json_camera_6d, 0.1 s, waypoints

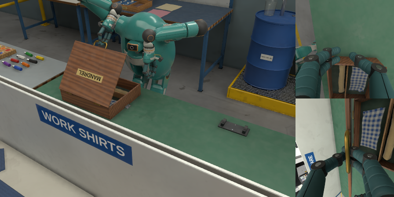R -280 -329 1639, -39 91 -12, 38 28 88, 0, tips 0 -1 142, 12 2 145, -12 2 144. L 10 -133 1575, 2 83 56, -54 48 -69, 18, tips 0 18 146, 12 -17 147, -12 -17 147. Base. Camera 983, -2 -83 -56
{"right": {"position": [-0.280, -0.329, 1.639], "rotation": [-0.839, -0.295, 0.457, 0.382, 0.279, 0.881], "gripper": 0.000, "thumb": [0.000, -0.001, 0.142], "index": [0.012, 0.002, 0.145], "middle": [-0.012, 0.002, 0.144]}, "left": {"position": [0.010, -0.133, 1.575], "rotation": [0.838, 0.292, -0.461, -0.545, 0.477, -0.690], "gripper": 0.018, "thumb": [0.000, 0.018, 0.146], "index": [0.012, -0.017, 0.147], "middle": [-0.012, -0.017, 0.147]}, "base": [0.000, 0.000, 0.000]}

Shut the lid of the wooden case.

{"right": {"position": [-0.245, -0.312, 1.709], "rotation": [-0.840, -0.296, 0.455, 0.432, 0.142, 0.891], "gripper": 0.000, "thumb": [0.000, 0.017, 0.130], "index": [0.012, -0.016, 0.135], "middle": [-0.012, -0.014, 0.135]}, "left": {"position": [0.011, -0.132, 1.576], "rotation": [0.839, 0.292, -0.460, -0.544, 0.473, -0.693], "gripper": 0.018, "thumb": [0.000, 0.019, 0.146], "index": [0.012, -0.017, 0.147], "middle": [-0.012, -0.018, 0.147]}, "base": [0.000, 0.001, 0.001]}
